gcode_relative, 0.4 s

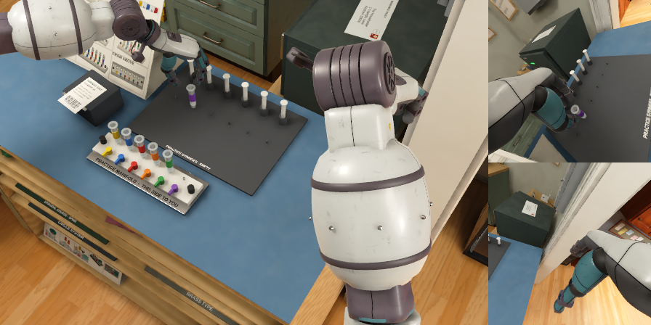R 792 -155 492, 0 0 -100, 100 0 0, 119, tips 21 -14 152, 30 130 154, 6 130 155. L 815 451 124, 0 -1 -100, -92 39 0, 33, tips 21 -31 153, 34 -85 154, 9 -85 154. Base. Camera 285 -440 1189, 36 44 -82, 76 -65 -2

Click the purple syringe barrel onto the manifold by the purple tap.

T2 G91 G1 X-0.1 Y0.3 Z-6.4 A-0.2 B0.3 C0.4 S33.4
